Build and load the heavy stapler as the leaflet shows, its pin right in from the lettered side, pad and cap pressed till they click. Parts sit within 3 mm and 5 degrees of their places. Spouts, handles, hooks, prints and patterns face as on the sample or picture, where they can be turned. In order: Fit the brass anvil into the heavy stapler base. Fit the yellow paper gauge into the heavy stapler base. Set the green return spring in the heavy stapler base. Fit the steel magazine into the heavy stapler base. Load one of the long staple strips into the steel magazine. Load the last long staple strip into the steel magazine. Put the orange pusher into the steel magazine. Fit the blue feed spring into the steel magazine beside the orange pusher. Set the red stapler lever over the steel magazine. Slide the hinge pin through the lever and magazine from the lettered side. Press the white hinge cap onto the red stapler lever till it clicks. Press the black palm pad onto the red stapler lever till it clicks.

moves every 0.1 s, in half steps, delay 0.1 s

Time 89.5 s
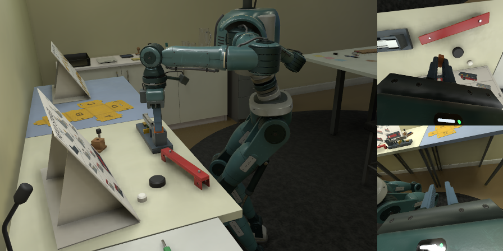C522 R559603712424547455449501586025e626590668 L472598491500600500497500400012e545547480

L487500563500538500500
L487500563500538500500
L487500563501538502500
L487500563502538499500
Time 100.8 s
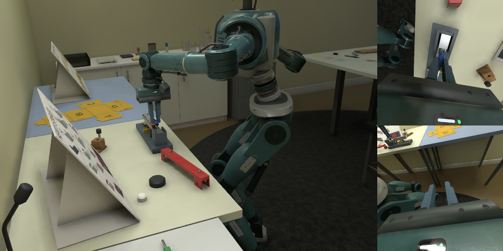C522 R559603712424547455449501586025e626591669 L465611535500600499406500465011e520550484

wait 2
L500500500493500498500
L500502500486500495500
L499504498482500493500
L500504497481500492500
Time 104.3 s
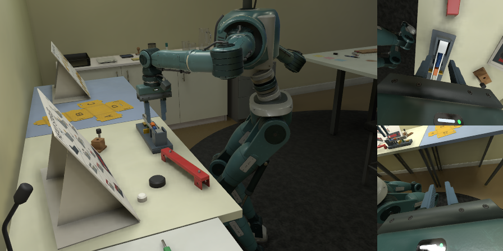C522 R559603713424547455449501586025e626591668 L469605528501600497407500462043e526548482

L548482398487488493500
L548494395487488493500
L548502395487488493500e574496494
L550510397487488493500e566500500
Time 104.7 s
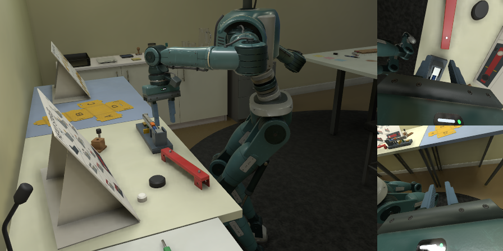C522 R559603712424547455449501586025e626591668 L479603506507599489411501454043e542546480

L546524402485488494500e557498502
L542538410485490494500e545494503
L533546427488492494500
L526546445492494496500
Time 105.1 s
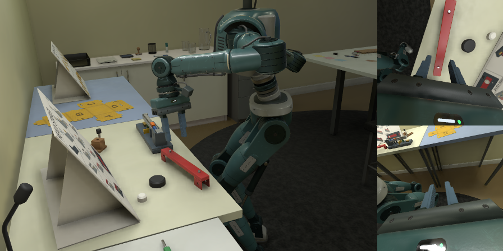C522 R559603712424547455449501586025e626591668 L487610488513597481415501448043e552545481

L516536465494496499500
L510524480497498500500
L504512492497498500500
hold
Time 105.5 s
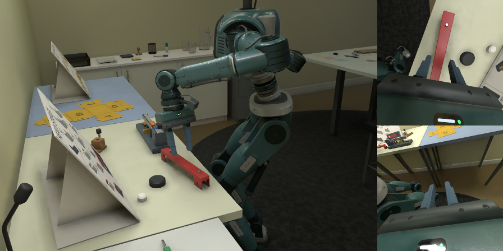C522 R559603712424547455449501586025e626591668 L490616482514597478416500446043e553545481

L500500500
hold
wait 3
L500514500
L503528500
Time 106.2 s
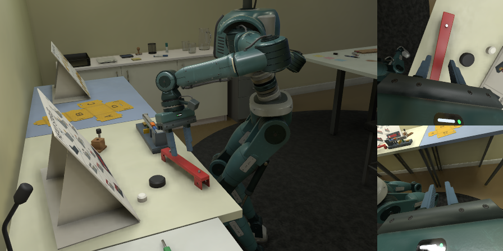C522 R559603712424547455449501586025e626591668 L490616482514597478416500446043e553545481

L503540500
L502542499
L500536500
L500524500
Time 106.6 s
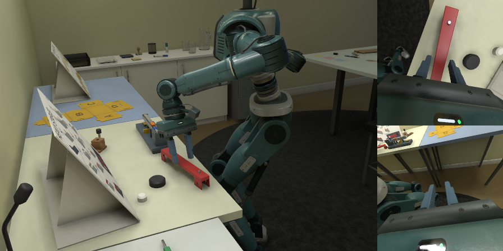C522 R559603712424547455449501586025e626591668 L490624482514597478416500446043e551544480

hold
hold
L500500500
L500500500502500499476
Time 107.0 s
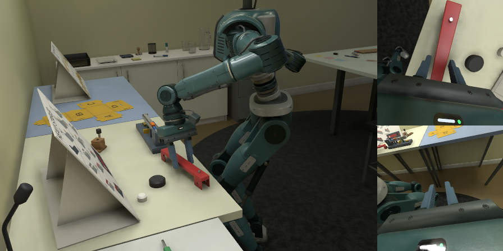C522 R559603712424547455449501586025e626591668 L490626482514597478416500446043e550544480

hold
hold
hold
hold
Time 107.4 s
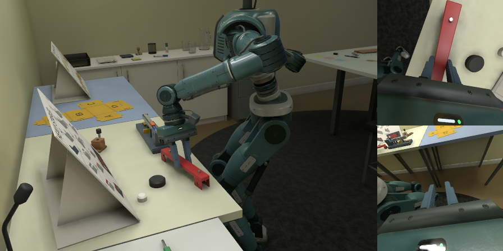C522 R559603712424547455449501586025e626591668 L490626482514597479416501446028e550544480

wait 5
L500484500
L500464500e518504501
L498436501
L498412504498502501500
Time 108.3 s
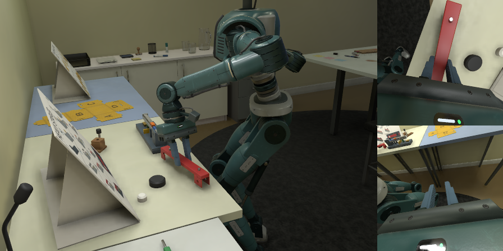C522 R559603712424547455449501586025e626591668 L490622482514597479416501446028e553545481

L494400515500504500500
L487402533500506500500
L475428562500508500500
L464456588500508500500
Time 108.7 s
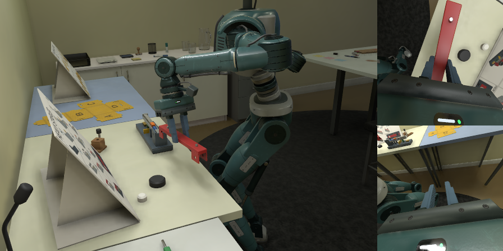C522 R559603712424547455449501586025e626591668 L488602487513597478414500449028e552545481

L458480603500508500500
L457492608500510500500
L458498610502510499500
L457500608503508500500
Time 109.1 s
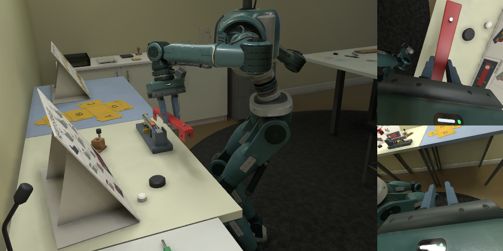C522 R559603712424547455449501586025e626591668 L480598508512597477411500454028e534547481

L457500608501508502500
Re498500501 L457500608500508500500e387508533
L458502607500508500500
L459504604500508500500
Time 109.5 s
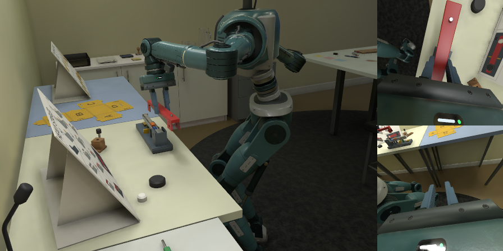C522 R559602712424547455449501586025e626591668 L471598531511597476409500459028e510549487

L465510592500508500500
L471514575501508502500
L483518543
L493520518
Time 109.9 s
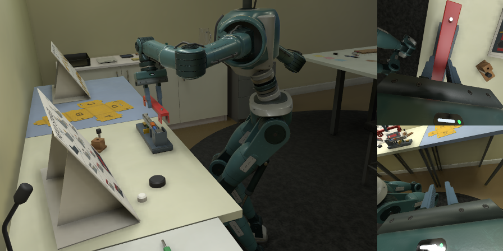C522 R559603713424547455449501586025e626591668 L464601548509597476406500465028e495551497

L498514504
hold
L500498500
hold
